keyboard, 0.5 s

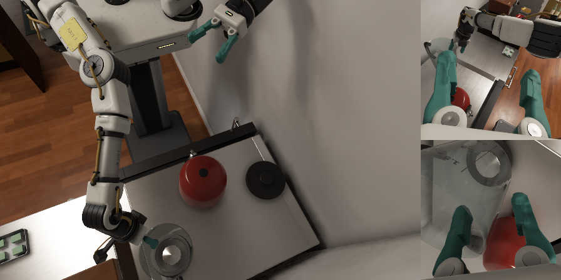R -139 774 79, 32 93 -16, -84 36 41, 45. L 13 427 435, -67 29 -68, -69 9 72, 72. Camera 958, 4 90 44, 100 -5 0

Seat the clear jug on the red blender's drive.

R> d2 f16 s1 x45
